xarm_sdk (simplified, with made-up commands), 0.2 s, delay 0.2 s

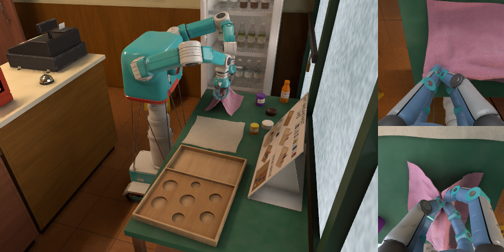R 428 -124 87, 0 0 -100, -66 75 0, 0, tips 0 1 123, 14 0 118, 0 13 123, -9 0 119. L 438 65 87, 0 0 -100, 67 -74 0, 0, tips 0 2 125, 7 0 128, 0 -6 124, -11 0 125. Base. Camera 629 -1520 841, -22 80 -55, 97 25 -3
right.set_servo_cartesian([427.5, -124.3, 87.1, -179.7, -0.1, -138.8])
right.set_gripper_position(0)
right.move_thumb(0.0, 0.8, 123.2)
right.move_index(14.0, 0.0, 118.1)
right.move_middle(0.0, 12.7, 123.4)
right.move_ring(-9.1, 0.0, 119.2)
left.set_servo_cartesian([437.7, 65.1, 87.3, -179.9, 0.0, 42.2])
left.set_gripper_position(0)
left.move_thumb(0.0, 1.9, 124.9)
left.move_index(6.8, 0.0, 128.0)
left.move_middle(0.0, -6.1, 123.8)
left.move_ring(-11.2, 0.0, 124.8)
base.move(0.0, 0.0, 0.0)

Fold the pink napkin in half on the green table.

right.set_servo_cartesian([386.7, -121.4, 137.3, -179.7, 0.0, -138.8])
right.move_thumb(0.0, 13.1, 115.5)
right.move_index(12.9, 0.0, 117.7)
right.move_middle(0.0, -5.4, 113.4)
right.move_ring(-2.4, 0.0, 115.9)
left.set_servo_cartesian([396.8, 67.9, 137.3, -179.9, 0.0, 42.2])
left.set_gripper_position(3)
left.move_thumb(0.0, -13.7, 115.1)
left.move_index(-20.0, 0.0, 113.1)
left.move_middle(0.0, 12.7, 111.9)
left.move_ring(9.3, 0.0, 111.7)
